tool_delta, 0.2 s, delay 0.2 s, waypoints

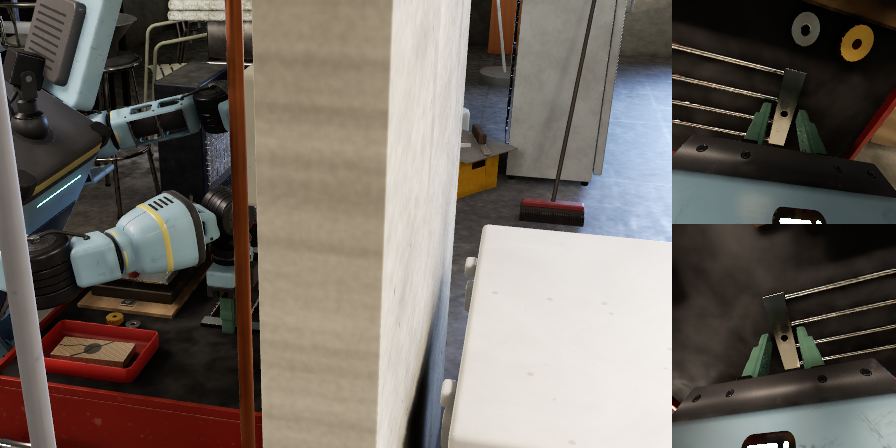R -172 783 1352, 0 100 1, 21 -1 98, 36. L -109 783 1642, -1 100 -1, 21 1 98, 36. Base. Camera 798, 1 40 91, 100 -1 0

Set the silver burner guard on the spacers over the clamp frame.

R500500500500500500474 L501500501500500501474 B500500500
